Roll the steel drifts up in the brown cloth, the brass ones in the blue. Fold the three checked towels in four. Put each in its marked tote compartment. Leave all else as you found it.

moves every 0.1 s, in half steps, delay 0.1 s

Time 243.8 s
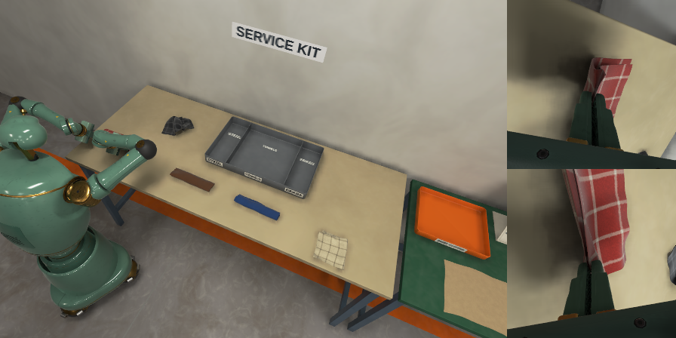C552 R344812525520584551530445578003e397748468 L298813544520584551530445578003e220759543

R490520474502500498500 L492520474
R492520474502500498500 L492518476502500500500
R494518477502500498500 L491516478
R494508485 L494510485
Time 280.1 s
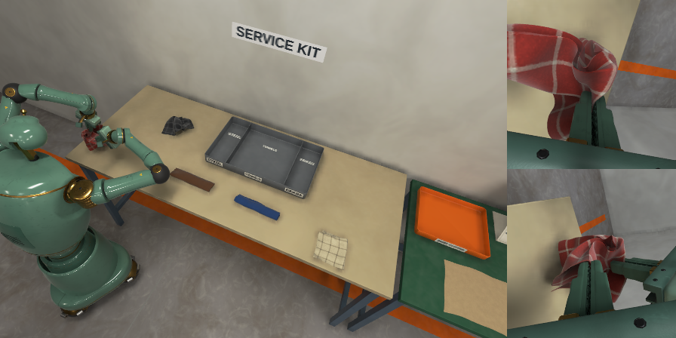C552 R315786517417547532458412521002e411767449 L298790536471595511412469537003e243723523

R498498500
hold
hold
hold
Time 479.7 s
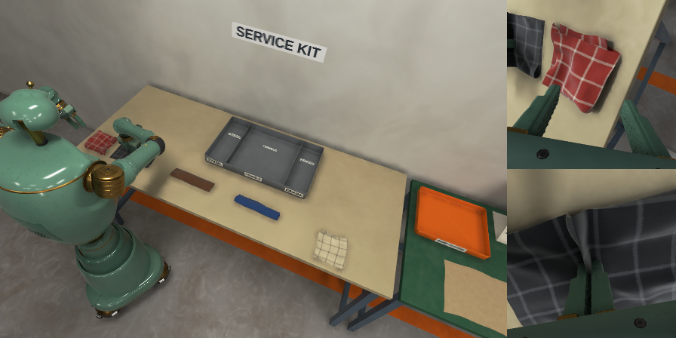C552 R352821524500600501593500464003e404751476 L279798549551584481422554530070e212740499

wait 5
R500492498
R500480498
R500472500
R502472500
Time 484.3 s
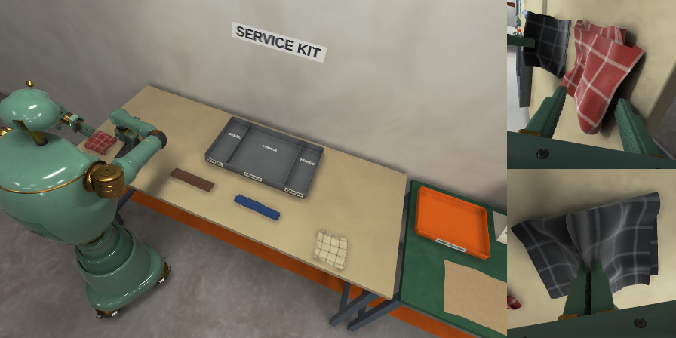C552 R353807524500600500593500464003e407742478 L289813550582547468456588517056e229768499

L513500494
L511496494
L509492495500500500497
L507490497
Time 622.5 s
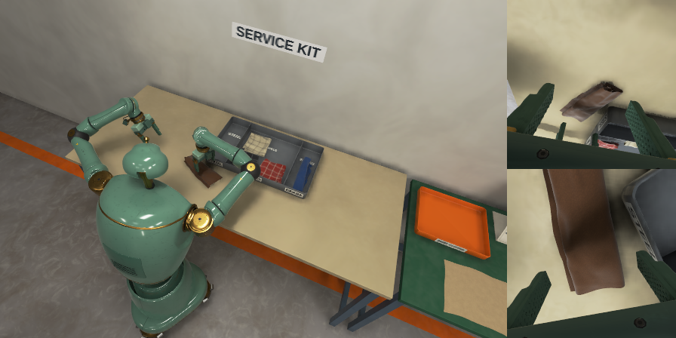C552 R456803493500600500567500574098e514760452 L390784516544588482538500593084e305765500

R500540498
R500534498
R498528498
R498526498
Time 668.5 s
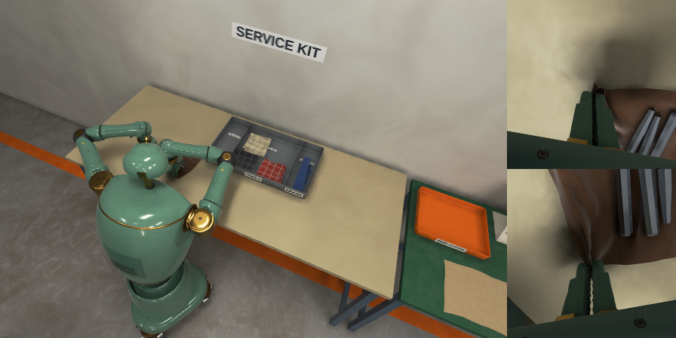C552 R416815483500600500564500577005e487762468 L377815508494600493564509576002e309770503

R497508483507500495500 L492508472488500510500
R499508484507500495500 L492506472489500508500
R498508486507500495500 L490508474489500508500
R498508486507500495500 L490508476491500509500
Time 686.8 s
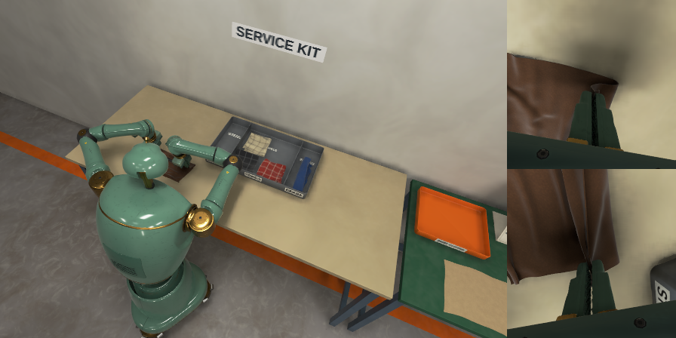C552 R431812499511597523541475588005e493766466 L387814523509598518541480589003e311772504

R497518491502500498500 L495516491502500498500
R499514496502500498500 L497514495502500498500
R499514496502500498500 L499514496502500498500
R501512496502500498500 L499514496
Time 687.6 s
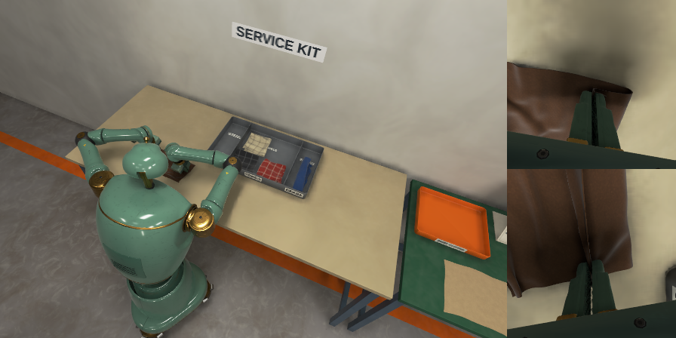C552 R430819497512596526540471587005e493769466 L386819520511597521541476588003e309776503

R498500498491500505500 L497502495493500503500
R499502496483500507504 L495504493487500506506
R499502494483500507500 L497504493487500506500
R499500494487500506508 L499502494491500507506
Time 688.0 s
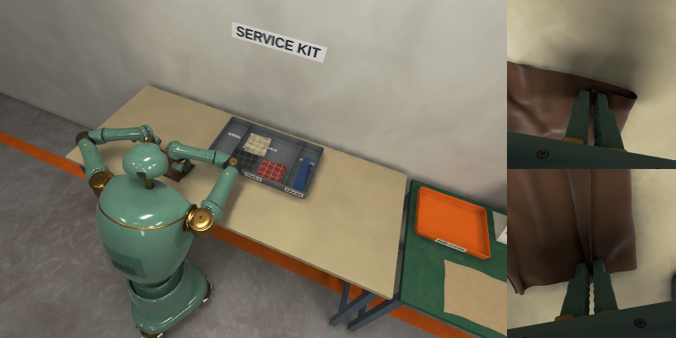C552 R430819496509598519541479589007e493770466 L385820520508598515542482589007e309776503

R499500496489500504500 L499500494491500505500
R497500495491500505500 L497500493491500503500
R494500489491500505500 L496500489491500503500
R494498485491500505500 L492500485493500505500
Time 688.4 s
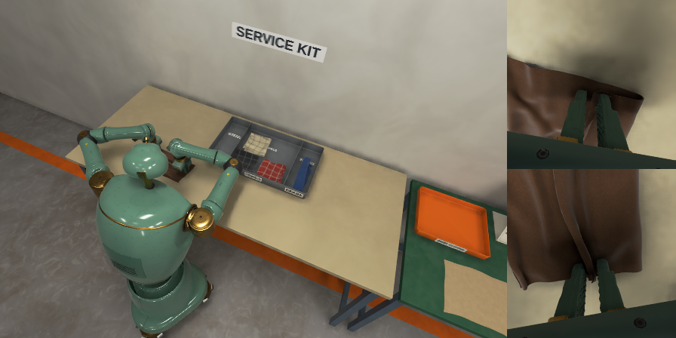C552 R429819495505599511542488590015e494771466 L385821518505599509542490590014e311775504

R495498483489500504500 L493498483493500505500
R493500483489500504500 L493498483491500505500
R491500482491500505500 L493500483491500505500
R493496483491500505506 L493498481491500505505
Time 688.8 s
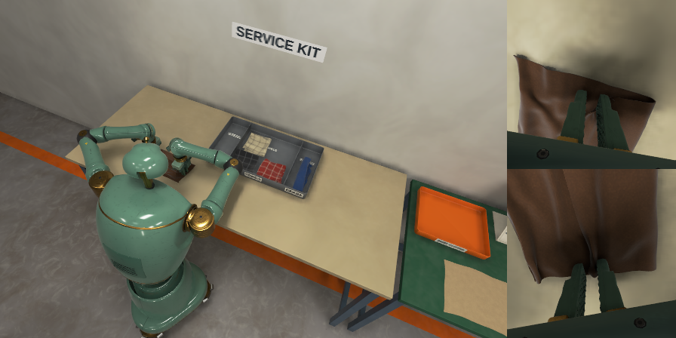C552 R428819492502600503542496591015e494772466 L383820515502600503542497591014e311774504

R490486484 L491488480491500505500
R488474486498500500505 L489476482489500504505
R486470484 L487470482489500504500
R486472484500502500503 L487472482489500504500
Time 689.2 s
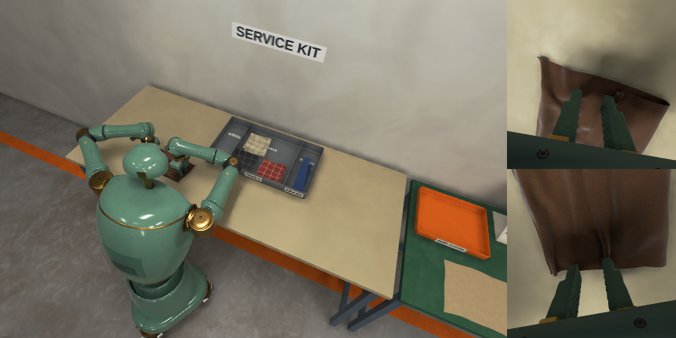C552 R425816489500600500542500591026e493769466 L381817511498600496542505590024e311771504

R483484477 L486484475491500505500
R478496470500500500503 L483498469493500503504
R475502468 L481504465493500503500
R476504470 L483502467493500503500
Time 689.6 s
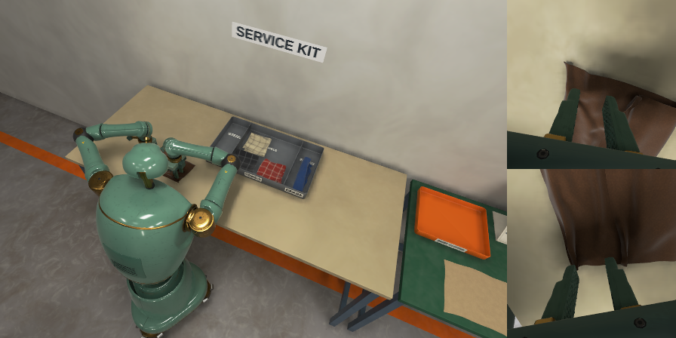C552 R421813484500600500542500591032e491765467 L378815505496599490542511590028e309769503

R487502482 L491500478
L497500491
hold
hold
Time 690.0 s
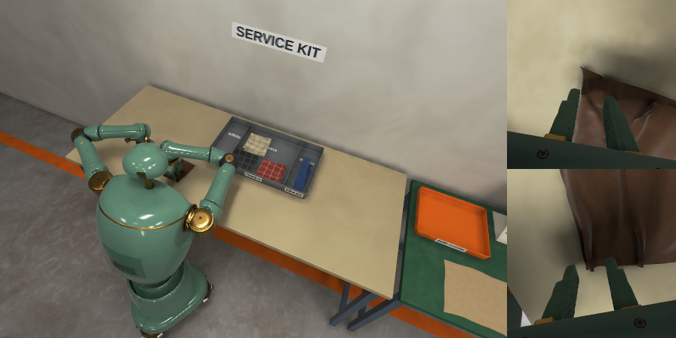C552 R419814480500600500542500591032e489765467 L376815502495599488542514590028e307768502

R496506499500500500496 L503508494504500499500
R494514499500500500492 L508518489511500496497
R494518499 L510522487513500494500
R494518499 L510520489511500494500
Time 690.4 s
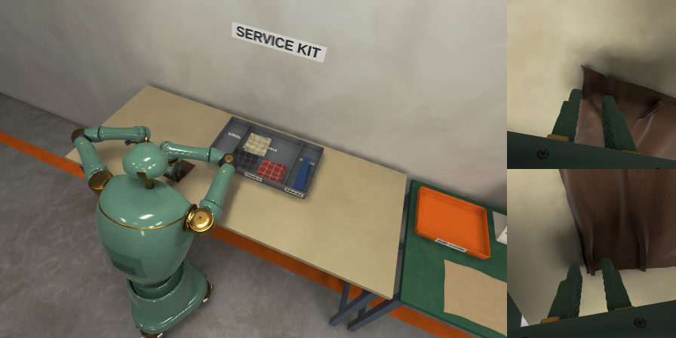C552 R418816481500600500542500591024e488766468 L377818501496600492542508590025e307770502

R496516499 L505514493507500495500
R500514500 L503510496505500497500
R500512498 L500508498
R500510498500500500496 L500506498502500500497
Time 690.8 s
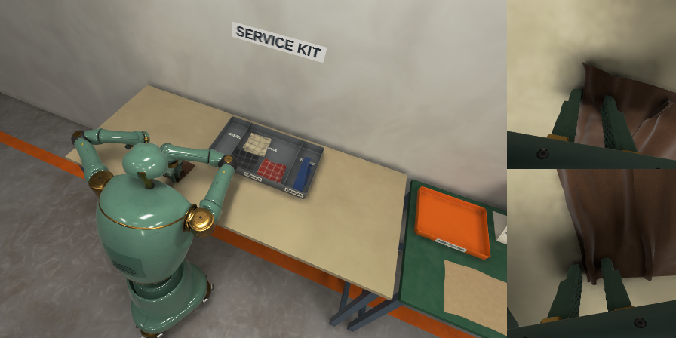C552 R417819481500600500542500591024e488769468 L378821499500600497542502591025e306772501

R498506498 L498504498
R498502498500500500496 L498502498500500500495
L499502496
R500498500500500500495 L497502495500500500495
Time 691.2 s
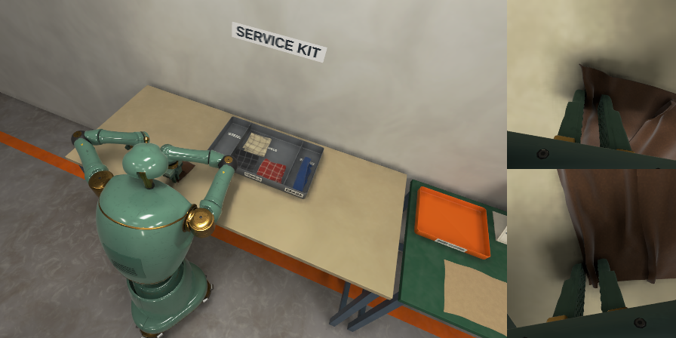C552 R417821480500600500542500591017e488770468 L378822499500600498542502591017e306772501

R500498498 L497502495
R500498498500500500497 L497502495500500500497
R498500498 L499502494
R498500498500500500497 L499502494498500502497
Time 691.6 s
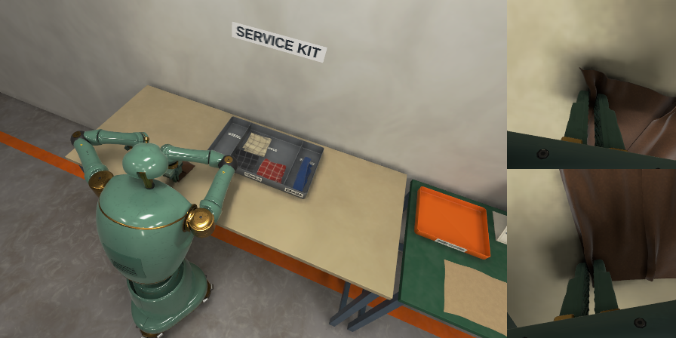C552 R417821480500600500542500591008e488770468 L378822499500600499542501591009e306772501

L497502495
L497502495
hold
L497502495
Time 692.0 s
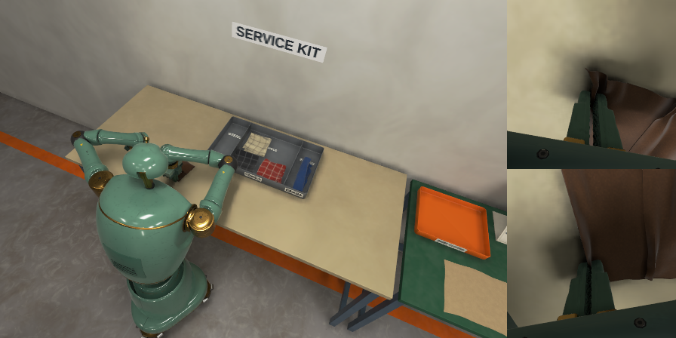C552 R417820480500600500542500591004e488770468 L378822498500600498542502591006e306772501

L496502497500500500490
hold
hold
hold
R502492500 L500492500498500502500
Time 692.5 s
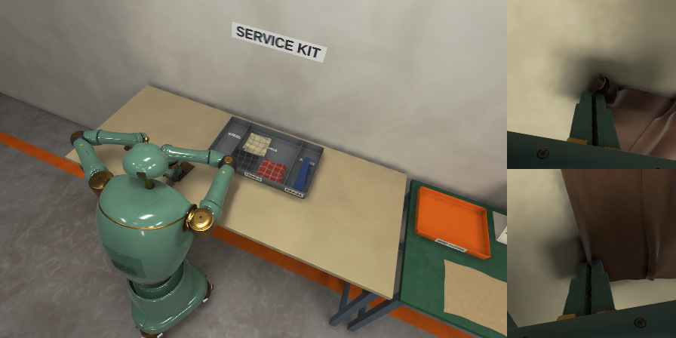C552 R417820480500600500542500591004e488770468 L377822498500600499542501591002e305772500

R502482502 L501482504496500501500
R503476507 L503476507495500503500
R505474509 L503472509495502503500
R508468513 L506466515
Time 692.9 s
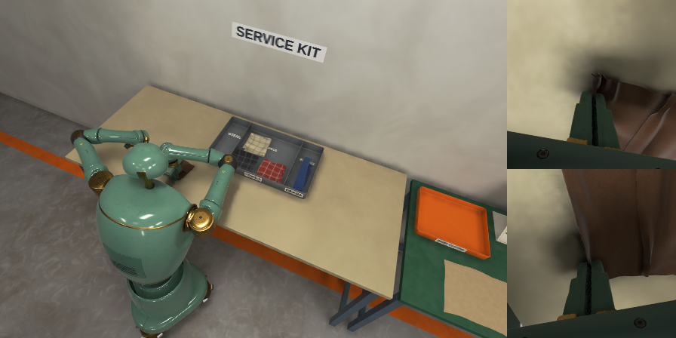C552 R417817481500600500542500591003e488767468 L378818499499600496542504591002e306770501

R511462520 L509460522496500501500
R513460522 L512456526
R514460525 L514458527495500503500
R514466527 L513466530
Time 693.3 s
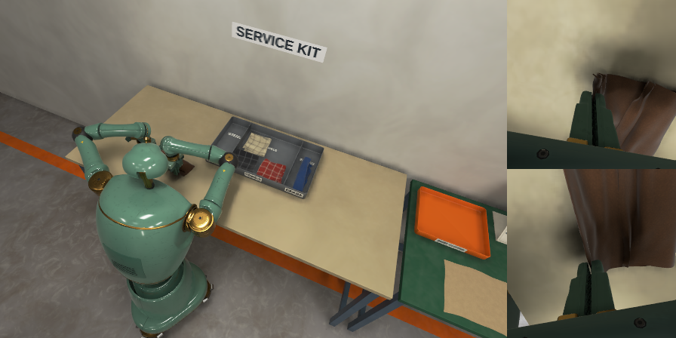C552 R420810485500600500542500591003e489762467 L380810503498600493543507590002e310766503

R515474531498500502500 L515472535
R517478531 L514474537500500500500
R517478531498500500500 L516476537
R517478531498500500500 L517476535500500502500
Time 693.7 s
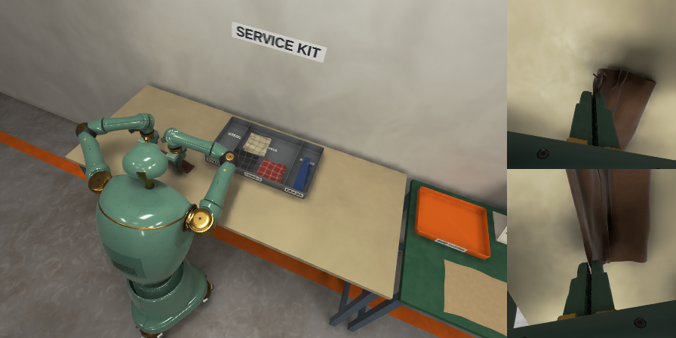C552 R423804492499600498542502591003e489760466 L383804511497600491543510590002e315762505

R517480533498500502500 L516476537
R521488536495500503500 L518488541498500502500
R522498538493500503500 L519500546
R522504540491500503500 L521506548498500502500
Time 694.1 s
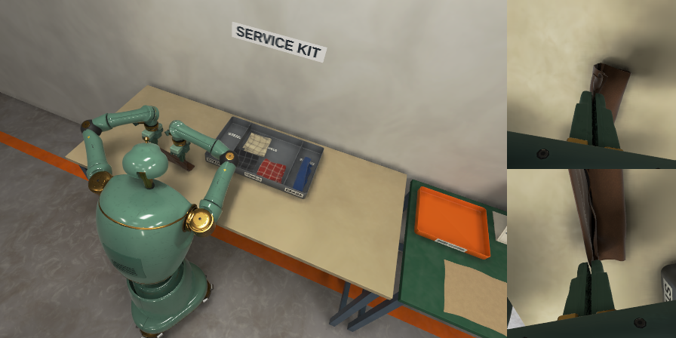C552 R427800499497600496542505591003e489759466 L387799519496599489542512590002e321759508

R520508540492500501500 L519506546498500502500
R519514533491500503500 L516514539497500504500
R516520529491500503500 L513522532495500503500
R516524527493500503500 L511526530495500503500
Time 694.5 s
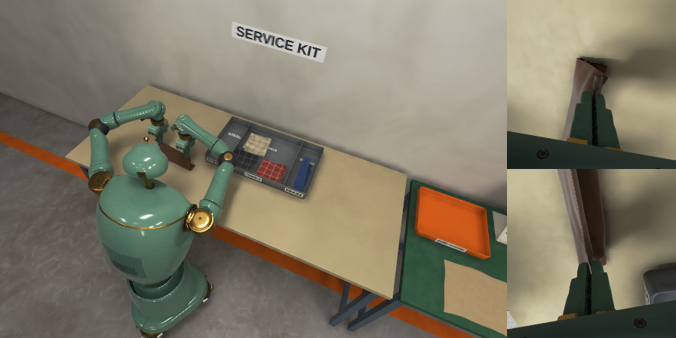C552 R431801508495599489542512590003e487762468 L392801529494599486542515589002e329760511

R514526527493500503500 L510526528495500503500
R513526520494500501500 L508528524495500503500e525524510
R510528514494500501500 L505530519495500503500e521526509
R508528511494500501500 L504530515495500503500
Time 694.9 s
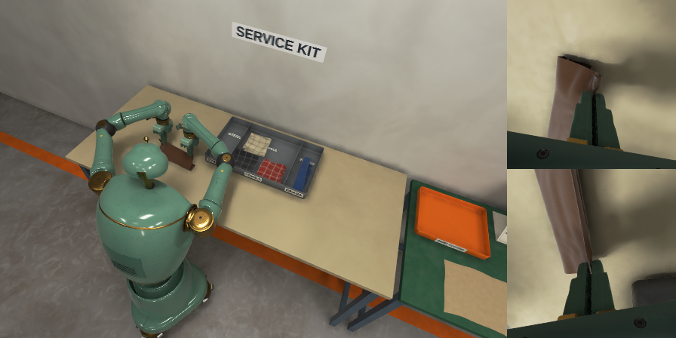C552 R434807514492598483542519589003e484767469 L395807535492598481542520588002e335764513

R506530511494500501500 L504530513495500503500
R503526507496500501500 L501526508495500503500
R502524500496500501500 L497524504497500504500
R502522498 L498524500497500504500
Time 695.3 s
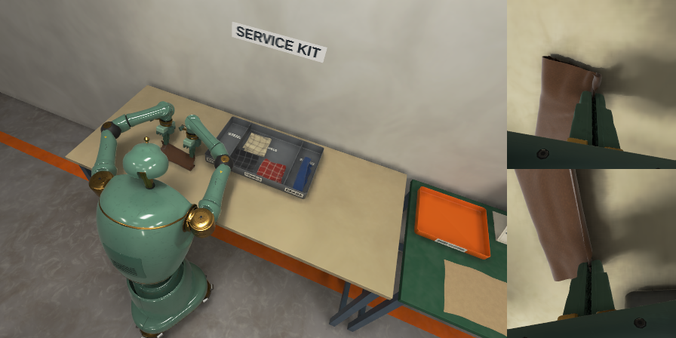C552 R435813516490597479541523588003e482771470 L396813537490597477542525587002e339768514

R502522498496500499500 L498524500
R500514498 L496516499498500502500
hold
hold
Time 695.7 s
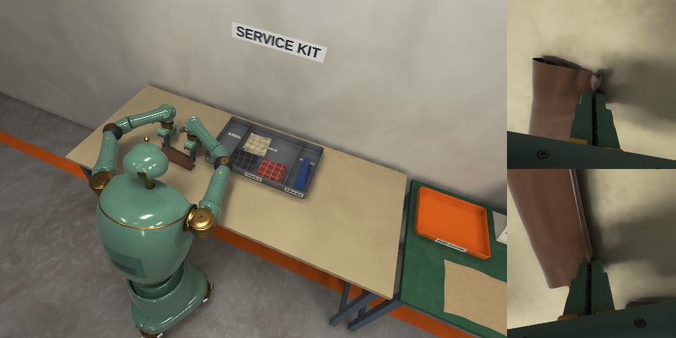C552 R435817516489597476541526587003e482774470 L396818537489596475541528587002e340771515

hold
R501504496 L496504499502500500500
R501510496502498498500 L496508499
R501510496 L496510497504498501500
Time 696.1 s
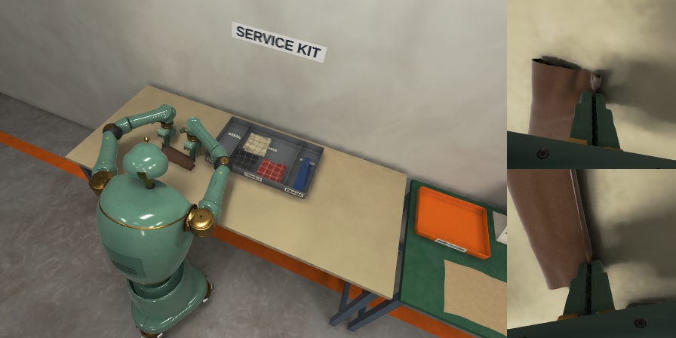C552 R435817516489597477541526587003e482774470 L396818537489596475541527587002e340771515

R501510496502500498506 L496510497504498499510
R500506498507500497500 L498506500507500497506
R500502500511500496507 L500504502511502496500
R502500502513500494500 L502500502513500494503
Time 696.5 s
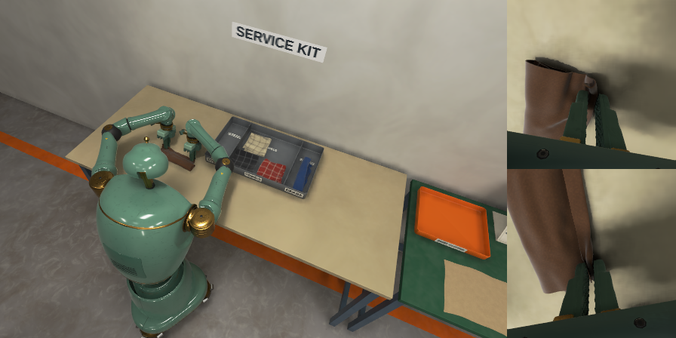C552 R436819516491598481541522589016e483776470 L396820537491597479541523588008e338773515

R501500504513500494500 L502500502513500494500
R505500509511500494500 L505500509513500494500
R506500513511500494500 L508500513513500494500
R508500515511500494500 L508500515513500494500
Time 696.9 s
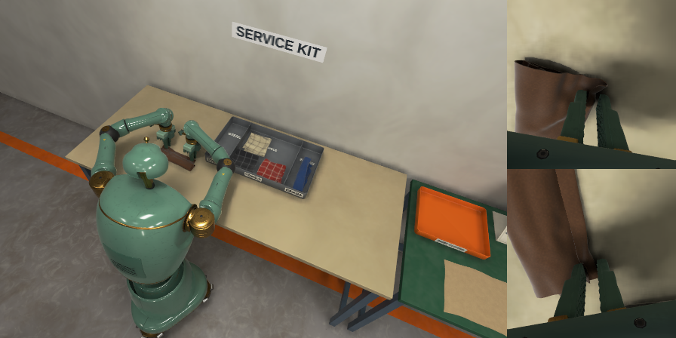C552 R436819518495599489542511590015e485776470 L397821539495599489542512590014e335775514

R507500517511500496500 L507500517513500494500
R507500517513500496500 L507498517513500494500
R508498515511500496507 L506496515511500494508
R503484505507500497500 L497486508504500490500
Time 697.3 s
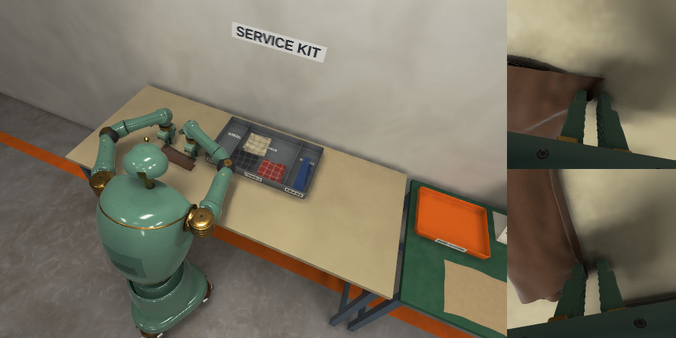C552 R438820522499600498542502591015e485777470 L398821543500600498543502590014e334777514

R501470496502500498510 L490474500496500485511
R499464492 L484466498493500483500
R498466489500500500512 L483468495493500483514
R492478474 L474476488491500480500
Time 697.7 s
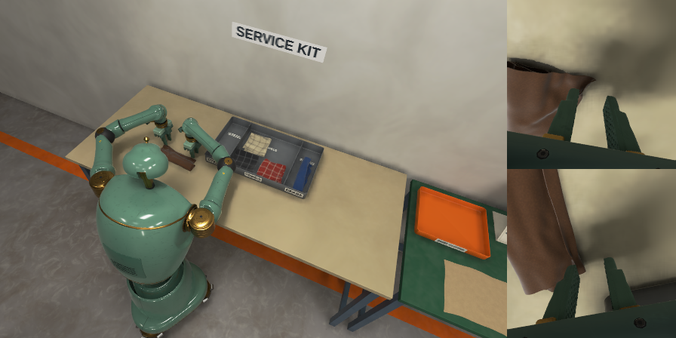C552 R438814521500600500542500591042e486774469 L396815544511599495543500591042e329776513

R486488459500500500512 L463482476489500480513
R485492453 L456484469489500478500
R485492451500500500512 L456486469489500478513
R485494451 L456486471489500478500
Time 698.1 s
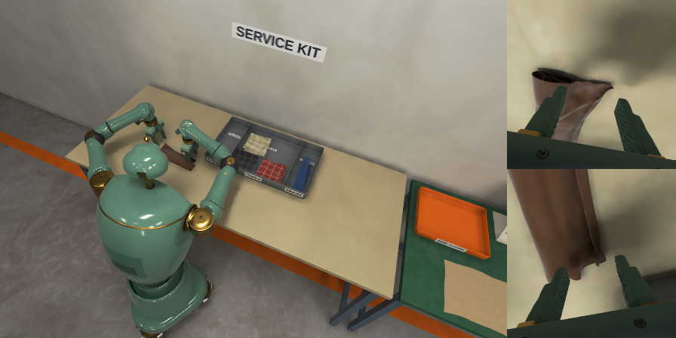C552 R436811513500600501542500591066e489771468 L388811539526596489542499591069e317778508

R487494455 L460486471489500480500
R492496472 L475490482492500487500
R498498489
hold
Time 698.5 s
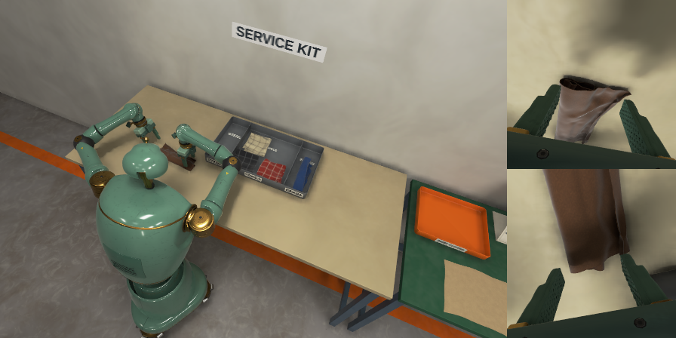C552 R433810506500600501542499591066e492769467 L381809534538591483542500591069e306779501

hold
R498498498
R496498499 L498500498 B500499500
R494498501 L494500501 B500497500
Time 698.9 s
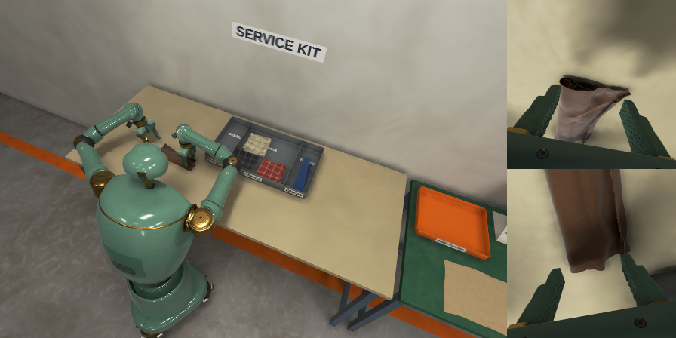C552 R433810506500600500542500591066e492769467 L381809534537591483542500591069e306779501

R491498503 L489500502 B500495500
R487500504 L488498502 B500494500
R485500506 L485498504 B500492500
R481500505 L481498507 B500490500
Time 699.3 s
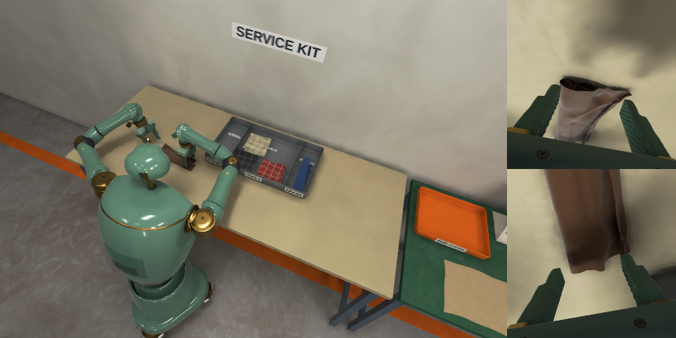C552 R433810506500600500542500591066e492768467 L381809534537591482542500591069e307779500

R481498507 L479498507 B500488500
R476498508 L476500508 B499487500
R474498508 L474500510 B499486500
R472498508 L472498510 B500485500
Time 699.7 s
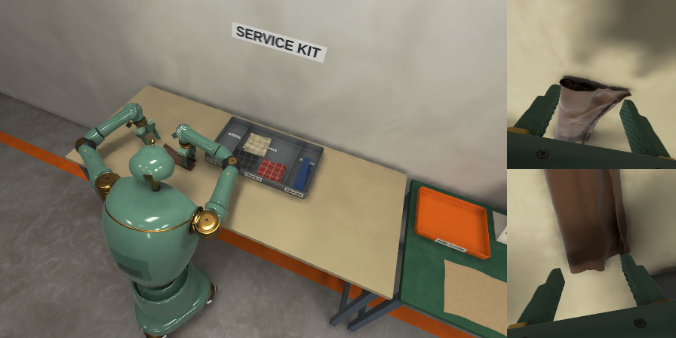C552 R433810506500600500542500591066e492768467 L381809534537591482542500591069e310779496

R472498512 L472498510 B500485500
R470500511 L472500510 B500484500
R468498509 L470498509 B500484500
R472498510 L472498510 B500484500
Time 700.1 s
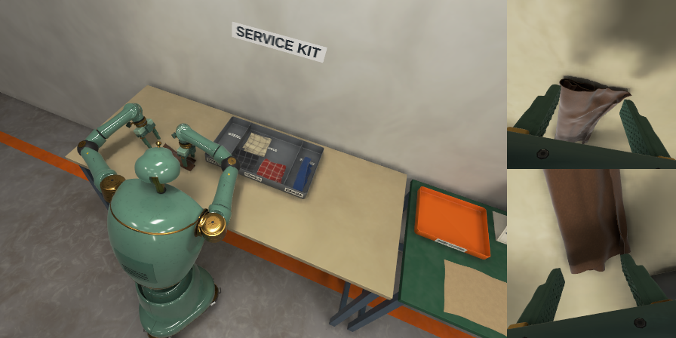C552 R433810506500600500542500591066e491768466 L381809534537591483542500591069e314779492

R472500510 L472498510 B499484500
R472500510 L472500510 B499485500
R474498508 L474498508 B500486500
R476498508 L476500508 B500487500
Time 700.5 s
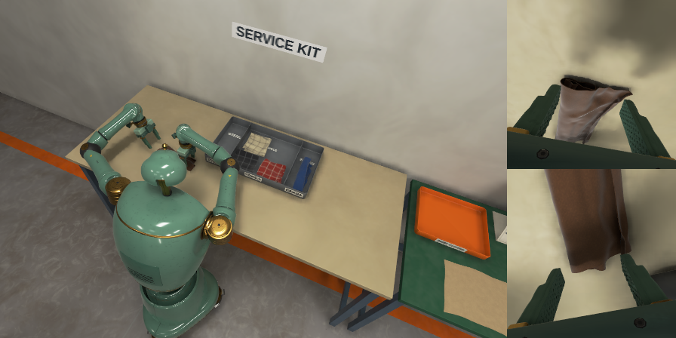C552 R433810506500600500542500591066e490768464 L381809534537591483542500591069e318779488

R481500507 L479500507 B500489500
R481498505 L481498505 B500490500
R483498505 L485498506 B500491500
R487498504 L489498504 B500493500
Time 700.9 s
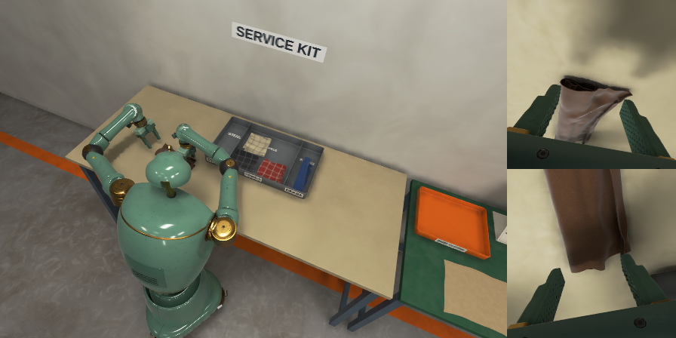C552 R433810506500600500542500591066e489768462 L381809534538591483542500591069e322779485

R493498503 L491498503 B500495500
R494500501 L494498501
B500499500
hold
